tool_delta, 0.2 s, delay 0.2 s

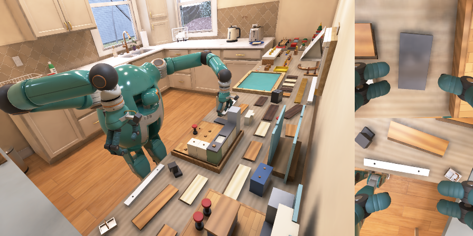R -209 361 468, 1 100 0, -35 1 -94, 48, tips 0 -33 131, 12 32 131, -12 32 131. L 208 572 958, -1 100 0, -66 0 -75, 51, tips 0 35 131, 12 -33 133, -12 -33 133. Base. Camera 639, -7 51 86, 99 13 0

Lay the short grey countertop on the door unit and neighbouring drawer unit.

R500500500500500500501t500500500i500500500m500500500 L489500553500500503501t500500500i500500500m500500500 B500500500
